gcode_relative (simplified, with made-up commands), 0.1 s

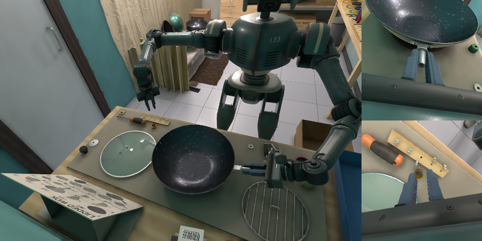R 385 -449 116, 0 1 -100, -75 66 0, 19. L 579 66 104, 0 -91 -42, -100 0 0, 14. Base. Camera 1004 55 748, -63 -35 -69, -40 91 -10

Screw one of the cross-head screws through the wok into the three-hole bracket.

T1 G91 G1 X-1.4 Y-21.5 Z-8.1 A-0.1 B0.4 C-7.0 S19.0
T2 G91 G1 X0.0 Y0.0 Z0.0 A0.0 B0.0 C0.0 S0.0
